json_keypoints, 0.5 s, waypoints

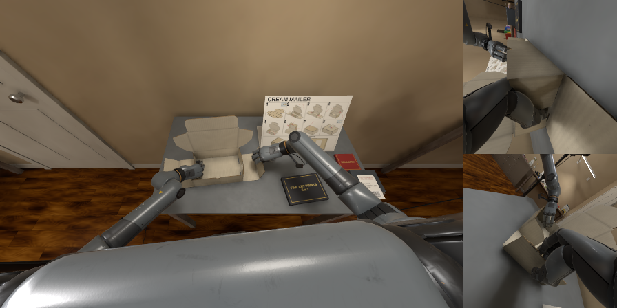R 486 -193 839, 23 22 -95, -5 98 21, 20, tips 17 30 123, 25 66 124, 6 67 124, -14 66 121. L 501 134 803, 73 3 -69, -1 100 3, 0, tips 17 -38 123, 24 -52 125, 6 -51 124, -13 -49 119. Base. Head -6 58. Camera 117 -7 1523, 53 -5 -85, -10 -99 0
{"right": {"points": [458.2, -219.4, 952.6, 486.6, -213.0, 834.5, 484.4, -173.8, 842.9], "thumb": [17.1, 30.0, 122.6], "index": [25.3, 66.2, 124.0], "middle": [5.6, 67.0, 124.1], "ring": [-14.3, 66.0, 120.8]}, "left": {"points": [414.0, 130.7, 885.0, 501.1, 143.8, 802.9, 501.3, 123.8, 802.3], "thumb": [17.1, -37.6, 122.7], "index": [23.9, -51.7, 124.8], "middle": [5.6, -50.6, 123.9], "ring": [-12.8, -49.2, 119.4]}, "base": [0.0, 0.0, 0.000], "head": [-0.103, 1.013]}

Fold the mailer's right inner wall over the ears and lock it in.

{"right": {"points": [459.4, -219.2, 950.5, 487.9, -207.6, 833.6, 486.3, -179.7, 839.5], "thumb": [17.0, 34.2, 123.4], "index": [25.0, 58.8, 124.6], "middle": [5.6, 57.1, 124.8], "ring": [-13.9, 56.9, 120.8]}, "left": {"points": [411.6, 133.2, 876.6, 500.0, 145.6, 795.6, 500.0, 125.2, 795.1], "thumb": [20.9, -64.4, 110.6], "index": [22.8, -34.4, 115.9], "middle": [5.6, -45.7, 121.3], "ring": [-12.8, -48.9, 119.5]}}
